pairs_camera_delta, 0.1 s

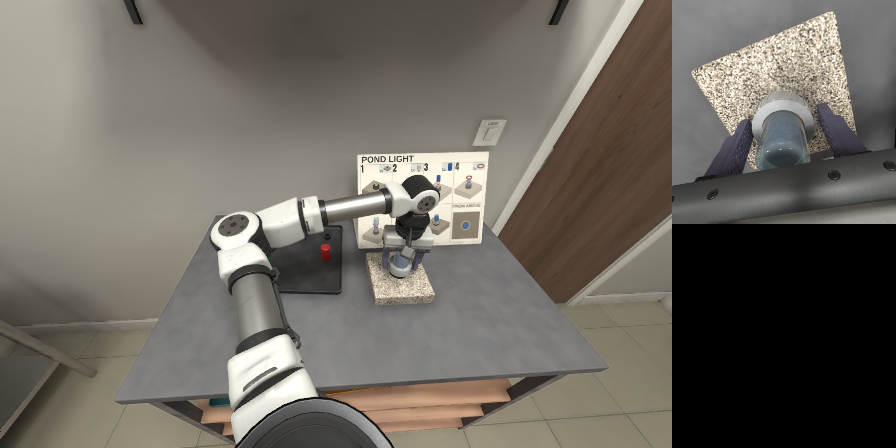R 173 109 622, 0 76 65, -100 -5 6, 69. Base. Head -12 40. Camera 558, 0 -77 -64

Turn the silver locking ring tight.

rotation rx=+0.0 ry=-22.6 rz=-19.0 | base forward=+0 left=+0 turn_left=+0.0 | head pan=+0.2 tilt=+0.0
